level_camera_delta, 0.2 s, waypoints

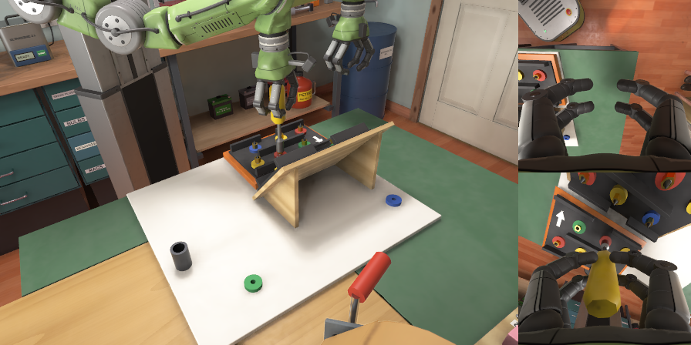R 16 372 747, 1 100 2, -47 3 -88, 14, tips 19 -16 130, 18 14 131, -18 15 130, -18 -16 131. L 221 373 970, 0 100 0, 86 0 51, 30, tips 18 23 131, 18 -23 131, -18 -22 130, -18 23 131. Base. Camera 529, -4 59 81, 100 7 0

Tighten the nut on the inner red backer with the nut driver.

R499500501500500500486t500506497i501489493m501488493r501513492 L499500500500500500501t500500500i500500501m500499501r500500501 B500500500
